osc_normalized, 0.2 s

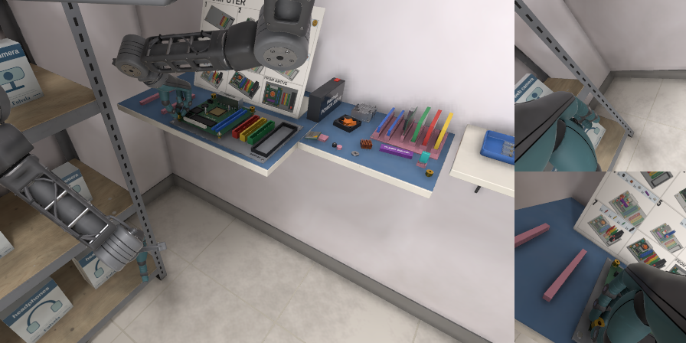R 392 83 912, 0 1 -100, 89 -46 -1, 5, tips 12 36 123, 23 54 124, 6 59 125, -10 40 62. L 74 113 632, -1 0 -100, -88 -48 1, 96, tips 15 12 123, 21 -106 124, 4 -106 125, -13 -107 122. Camera -372 -267 1364, 76 11 -64, 15 -99 0

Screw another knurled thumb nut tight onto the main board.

[-0.008, -0.003, 0.004, -0.002, 0.010, -0.212, 0.81, -0.008, -0.088, 0.023, 0.007, 0.051, 0.010, 0.007, 0.047, 0.017, 0.000, -0.001, 0.006, 0.000, 0.000, 0.000, 0.000, 0.000, 0.000, -1.00, 0.000, 0.000, 0.000, 0.000, 0.000, 0.000, 0.000, 0.000, 0.000, 0.000, 0.000, 0.000]
